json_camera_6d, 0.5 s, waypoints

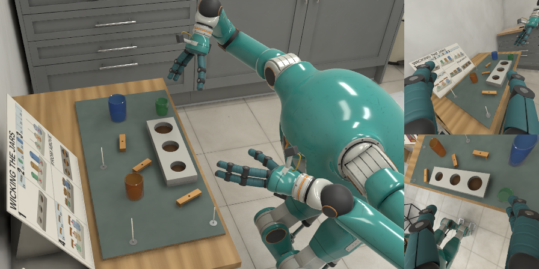R -49 -169 1580, -32 94 12, -59 -30 75, 126, tips 0 -75 146, 12 74 147, -12 74 147. L 85 61 1154, -83 -33 46, 54 -22 81, 126, tips 0 75 145, 12 -74 147, -12 -74 147. Camera 1040, 4 -77 -64
{"right": {"position": [-0.049, -0.169, 1.580], "rotation": [-0.745, -0.169, -0.646, -0.587, -0.296, 0.754], "gripper": 0.126, "thumb": [0.000, -0.075, 0.146], "index": [0.012, 0.074, 0.147], "middle": [-0.012, 0.074, 0.147]}, "left": {"position": [0.085, 0.061, 1.154], "rotation": [0.169, -0.918, -0.358, 0.539, -0.218, 0.814], "gripper": 0.126, "thumb": [0.000, 0.075, 0.145], "index": [0.012, -0.074, 0.147], "middle": [-0.012, -0.074, 0.147]}}

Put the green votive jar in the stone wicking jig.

{"right": {"position": [-0.064, -0.207, 1.602], "rotation": [-0.830, -0.312, -0.463, -0.189, -0.624, 0.758], "gripper": 0.126, "thumb": [0.000, -0.075, 0.146], "index": [0.012, 0.074, 0.147], "middle": [-0.012, 0.074, 0.147]}, "left": {"position": [0.085, 0.061, 1.154], "rotation": [0.169, -0.918, -0.359, 0.539, -0.219, 0.814], "gripper": 0.126, "thumb": [0.000, 0.075, 0.145], "index": [0.012, -0.074, 0.147], "middle": [-0.012, -0.074, 0.147]}}
